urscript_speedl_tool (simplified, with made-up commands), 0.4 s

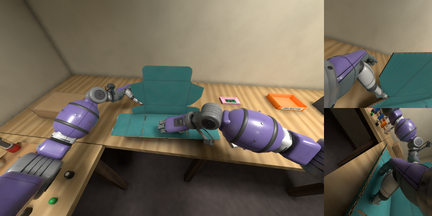R 46 456 285, -4 92 38, -100 -4 -2, 77, tips 12 -1 124, 18 90 126, 4 92 125, -12 93 121. L -111 387 465, 83 56 6, 5 2 -100, 96, tips 12 6 124, 21 -106 124, 4 -106 126, -12 -107 121. Base. Head 0 46. Camera 474, 0 72 69, 100 0 0

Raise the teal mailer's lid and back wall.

right: speedl(in_tool([0.000, 0.000, 0.000, 0.00, 0.00, 0.00]), a=5)
right: rq_move(62)
right: set_thumb([0.000, 0.000, 0.000])
right: set_index([0.000, 0.000, 0.000])
right: set_middle([0.000, 0.000, 0.000])
right: set_ring([0.000, 0.000, 0.000])
left: speedl(in_tool([0.008, 0.066, 0.021, -0.24, -0.10, -0.04]), a=5)
left: rq_move(0)
left: set_thumb([0.004, -0.009, 0.001])
left: set_index([0.000, 0.000, 0.000])
left: set_middle([0.000, 0.000, 0.000])
left: set_ring([0.000, 0.000, 0.000])
set_base([0.000, 0.000, 0.000])
set_head([0.00, 0.00])
